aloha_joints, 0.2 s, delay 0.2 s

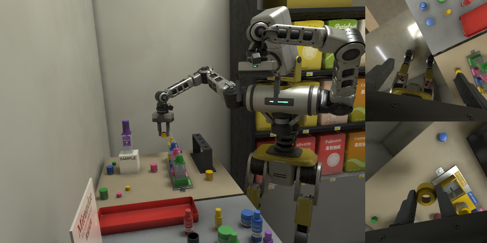R joints 62 134 -87 105 -75 69 -48, 100 -611 961, 1 -1 -100, -27 96 -1, 34. L joints 138 6 -106 70 138 -98 61, 404 -10 1236, 0 0 -100, 0 -100 0, 110. Torso joints 422. Base. Camera 1290 244 1395, -83 -51 -24, -51 86 -5
[2.402, 0.097, -1.854, 1.228, 2.403, -1.707, 1.067, 1.00, 1.088, 2.345, -1.512, 1.825, -1.310, 1.203, -0.831, 0.31, 0.422, 0.000, 0.000, 0.000]

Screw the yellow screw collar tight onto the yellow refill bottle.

[2.402, 0.098, -1.853, 1.229, 2.403, -1.706, 1.067, 1.00, 1.090, 2.398, -1.288, 2.046, -1.285, 1.359, -1.026, 0.23, 0.422, 0.000, 0.000, 0.000]
